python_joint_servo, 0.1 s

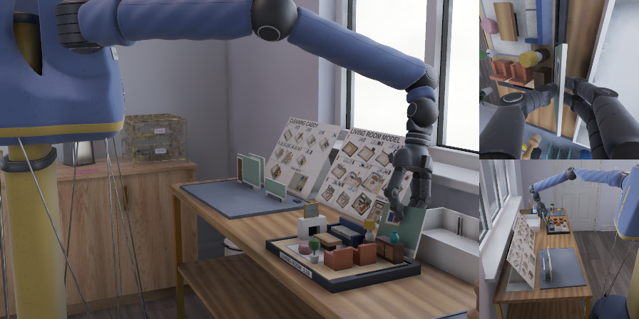R joints 93 36 -130 47 -80 21 87, 860 -646 122, -26 -17 -95, 94 19 -29, 0, tips 0 -12 176, 15 11 177, -15 11 178. Torso joints 817. Base. Camera 197 -1858 508, 19 96 -18, 98 -20 -2
arm.servo_j([1.623, 0.623, -2.270, 0.814, -1.394, 0.359, 1.519])
arm.gripper.move(0.000)
arm.move_thumb(0.000, -0.012, 0.176)
arm.move_index(0.015, 0.011, 0.177)
arm.move_middle(-0.015, 0.011, 0.178)
torso.move(0.817)
base.move(0.000, 0.000, 0.000)

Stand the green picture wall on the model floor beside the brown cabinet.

arm.servo_j([1.651, 0.697, -2.234, 0.933, -1.346, 0.294, 1.582])
arm.move_thumb(0.000, 0.008, 0.166)
arm.move_index(0.015, -0.005, 0.171)
arm.move_middle(-0.015, -0.006, 0.170)
base.move(0.000, 0.000, -0.001)
